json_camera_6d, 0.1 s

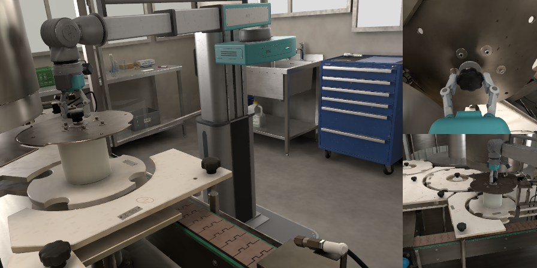R -313 -50 867, 8 95 32, 99 -3 -15, 44. Camera 371, -8 -95 -32
{"arm": {"position": [-0.313, -0.050, 0.867], "rotation": [0.133, -0.323, 0.937, 0.988, -0.030, -0.150], "gripper": 0.044}}

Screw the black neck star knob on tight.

{"arm": {"position": [-0.312, -0.050, 0.866], "rotation": [0.260, -0.326, 0.909, 0.962, 0.004, -0.274], "gripper": 0.035}}
